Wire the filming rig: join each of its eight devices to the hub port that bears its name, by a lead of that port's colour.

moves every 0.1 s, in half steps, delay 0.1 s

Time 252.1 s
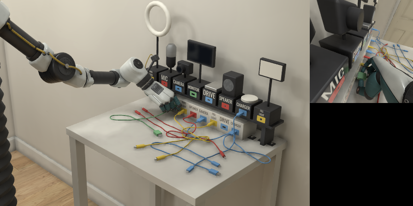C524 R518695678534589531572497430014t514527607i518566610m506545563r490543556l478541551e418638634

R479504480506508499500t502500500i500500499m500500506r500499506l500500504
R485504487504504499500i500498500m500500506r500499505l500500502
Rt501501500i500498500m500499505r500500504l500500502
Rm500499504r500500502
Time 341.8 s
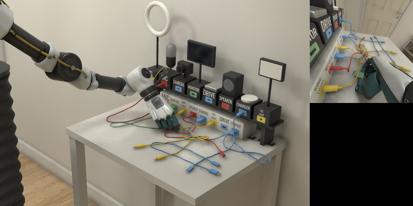C524 R519701650538591515538500408007t518531606i519562608m506543571r491540563l479539557e425634626

R498444500501492496500t502519489i504479487m500500497r500500497
R503440504503482495500t500515491i503483490m500500497r499500497l500500498
R506442507503472493500t499512493i503487492m500500497l500500498
R508444509505468493500t500514492i503484491m500500497r500501497l500500498
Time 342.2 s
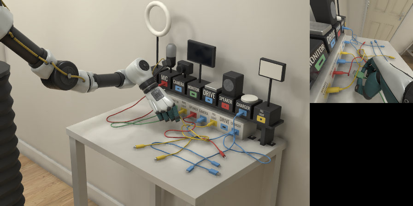C524 R520691651539590519544500410007t519530607i518561609m506543567r491540560l479540554e423639619

R510442510505466493500t501517491i501482489m500500497l500501498
R513444514505468493500t502519489i504479486m500501498r500501498
R516450517505470493500t502522487i505477484m500501498r499501499
R524466528505480495500t502524485i505476482m500501499r499501499l500501499
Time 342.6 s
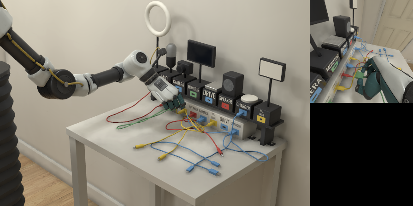C524 R522680653537588530564499423007t518531607i518562609m506544564r491541557l479541551e423643611

R532486534t503527483i506473481m500501499r500502499
R532496536
R524496530
R513496516
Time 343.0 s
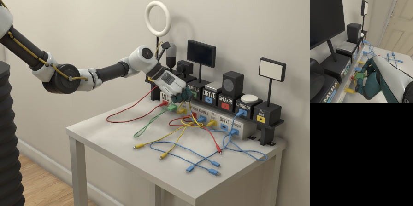C524 R529677660535587535571500429008t518531607i518562609m506545562r490542556l478542551e426638616

hold
hold
R496494499
hold
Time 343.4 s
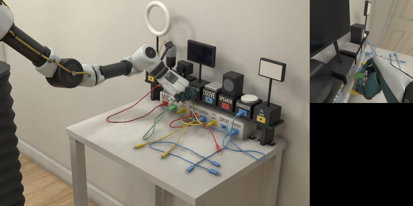C524 R531677662536587535571500429008t518531607i518562609m506545562r490543556l478542551e428636619

R498492500500498498500
R500484502503498495500
R502476502507498493500
R502474502508496490500
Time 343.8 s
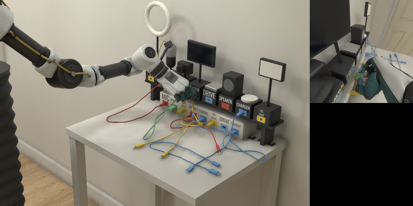C524 R531676662537586536571499430008t518531607i518562609m506545562r490543556l478542551e427637618

R503476504508496490500
R505484503
R505490505
R504496507
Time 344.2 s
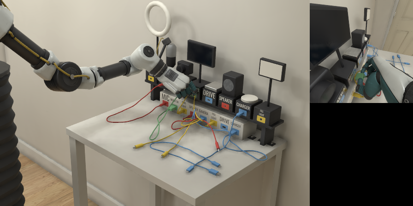C524 R532673663540582541573498431008t517531608i518562609m506545562r490543556l478542551e427638616

R502500508
R501502504
R501506504
R501510506
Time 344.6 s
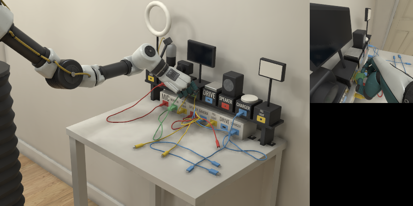C524 R533673664541582541573498431008t517531607i518562609m506545562r490543556l478542551e428637617

R502512508
hold
hold
hold
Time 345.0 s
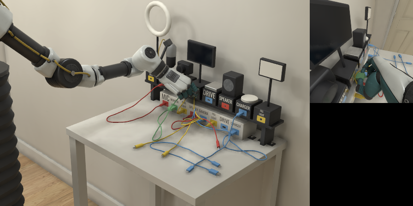C524 R533674664541582541573498431008t517531607i518562609m506545562r490543556l478542551e428636618

hold
hold
hold
R502502510500504500500
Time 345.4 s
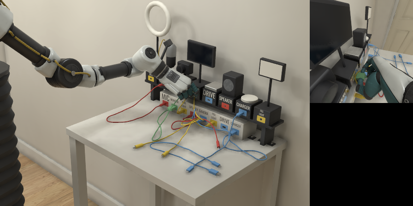C524 R534674664541582541573498431008t517531607i518562609m506545562r490543556l478542551e428636618

R503504514500506500500
R503504514
hold
hold
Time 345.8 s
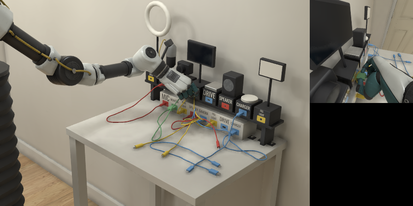C524 R534675665542581540570498429008t517531607i518562609m506545562r490543556l478542551e428635620

hold
hold
hold
hold
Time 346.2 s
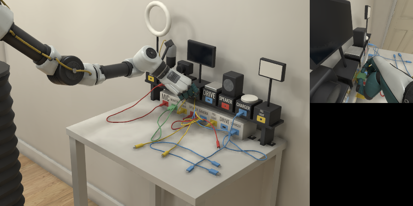C524 R534675665542581540570498429008t516531607i518562610m506545562r490543556l478542551e428634621

R496496503t504525484i506474481m500500501r499500501l500500501
R496494499t503515492i503485490m500499505r500499502l501499503
R496494499t501501498i500500497m500499508r500498506l501498507
R494494499t501494500i499507498m500499510r500497507l500498505
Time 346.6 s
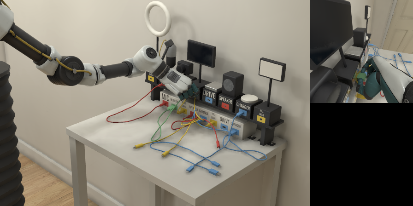C524 R534675665542581540571498429008t516531607i518562610m506545564r490542557l478542552e428635620

R488494492495502505500t500493500i498508498r500499507l500499503
R480496484490506512500t500493501m500500504r500500505l500500502
R479510478491506514500t500498500i500502500r500500502
R484518481494504509500r500500501l500500502
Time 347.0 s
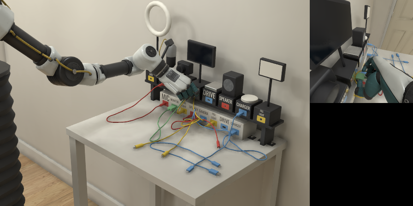C524 R533675664539584537569499428017t517525607i517569607m506544574r490540565l478540557e428635620

R489514486495502505500
hold
Rl501500501
R496496501
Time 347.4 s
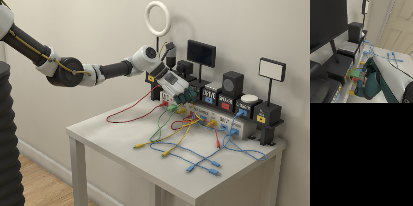C524 R531678661536587533568499427017t517525607i517569607m506544574r490540566l478540559e428636619

hold
hold
R500496498500496500500t500505500i500495501
R501496496500492500500
R501496496i500495500
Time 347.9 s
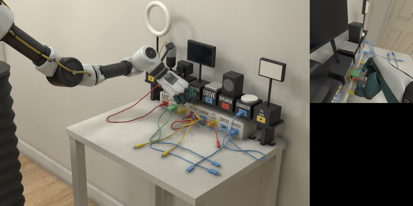C524 R531678661535587533569500427016t517525607i517568608m506544574r490540566l479540559e428636619

Ri501494500
Rt500501500i501494500
Rt500497500i501495500
Ri501494500
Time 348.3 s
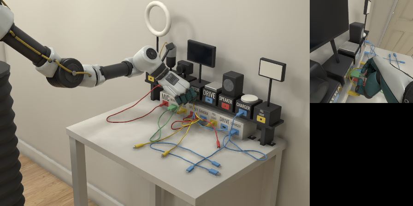C524 R531678661535587534571500429008t517530607i518561608m506544574r490540566l479540559e428636618

Ri501494500
Ri500495500
Rt500500499i500497499
R497492505498504502500t500506498i500496497m500500499
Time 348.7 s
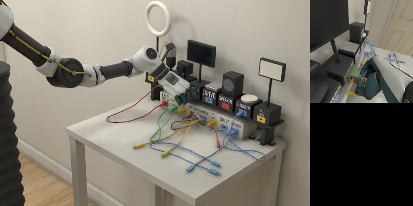C524 R531678661535587534571500429007t517527607i519555609m506544574r490540566l479540559e428636618

R498490511498508502500t501512496i502491494m500500497r500500497l500500498
R501488514t502517494i503487491
R506488517500502500500t502517492i503485490m500500497r500500497l500500497
Rt502517491i503483490m500500497r500500497
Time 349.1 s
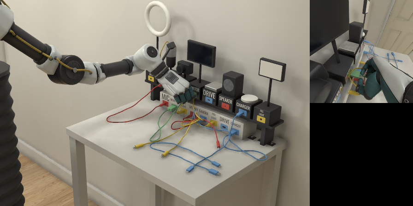C524 R531678661534588532568500426002t517532607i519554607m507544572r490540564l479540558e429634621

R507490513t503517490i504483489m500500497r500500497l501501498
Ri504482488m500500497r500500497l501501498
Rt503517489m500500497r500500497l500501498
hold
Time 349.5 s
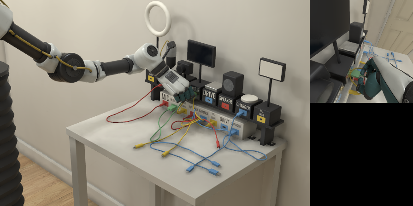C524 R531678662534589531568500426001t517533608i519554608m507544568r490540561l479540555e429633622

R504490511m500500497r500501497l500500498
R502490512
R503490514i504481488m500500497l500501498
R506488517
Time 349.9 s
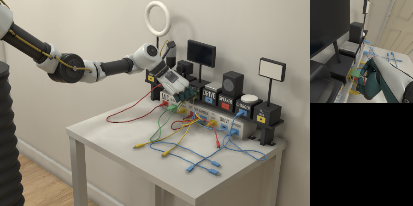C524 R531678662534589532568500426001t517533608i519554608m507544565r491541557l479541553e429633622

R506486517m500501498r499501499l500501498
R506486517
R507490515
R511492514t502518488r500502499
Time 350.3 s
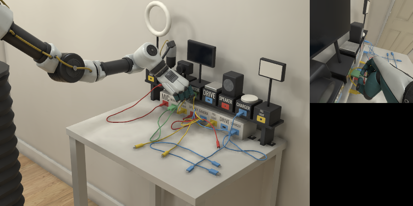C524 R530677662534589531567500426001t517533608i519554609m507545562r490542556l478542551e429633623

R509492514
hold
R508488517
hold
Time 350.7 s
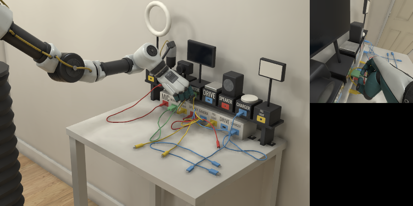C524 R530678662534589531567500426001t517533608i519554609m507545562r490543555l478542550e429633623

hold
R507488513
hold
R508486517
R510486520
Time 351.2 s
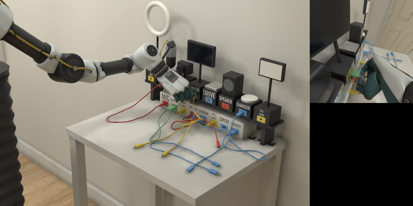C524 R530677662534589531568500426001t517533608i519554609m507545562r490543555l478542550e429633622

R509484523
R509482523
R510486520
R512490518
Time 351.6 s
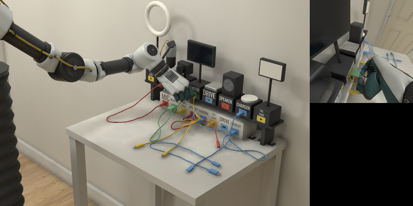C524 R530677662534589531567500426001t517533608i519554609m507545562r490543555l478542550e429632623

R512488520
R510486520
hold
hold
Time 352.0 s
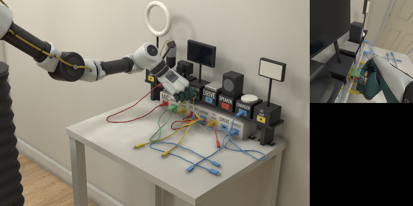C524 R530677662534589531567500426001t517533608i519554609m507545562r490543555l478542550e429632623

hold
R506486517
R505488513
R506488517
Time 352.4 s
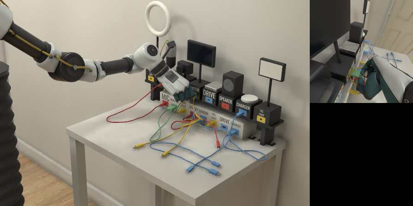C524 R530677662534589531567500426001t517533608i519554609m507545562r490543555l478542550e429633623

R509486523
R509484525
R507482525
R511486522
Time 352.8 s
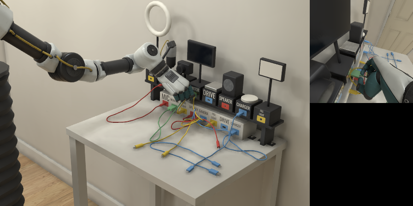C524 R530677662534589531567500426001t517533608i519554609m507545562r490543555l478542550e429632623

R512490520
hold
R510486520
R509484523
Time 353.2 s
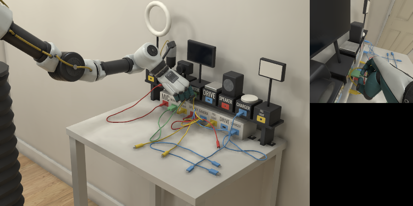C524 R531678662534589531567500426001t517533608i519554609m507545562r490543555l478542550e429632623

hold
hold
R504490511t502516490i504483489m500500501r500499501l500500501
R498494502500500500500t501507495i501495495m500499505r500498504
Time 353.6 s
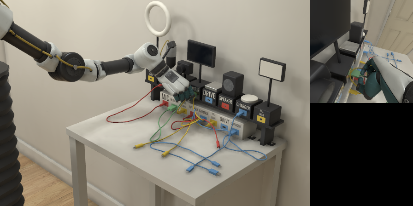C524 R531678662534589531567500426001t517533608i519554609m507545562r490543555l478542550e429632623

R498496498t500496499i499510498m500499510r500498508l501498505
R496496499t500492499i498515499m500500507r500499506l501497508
Rt500490500i498516500m500500504r500499504
Ri499510500m499500502r500500502
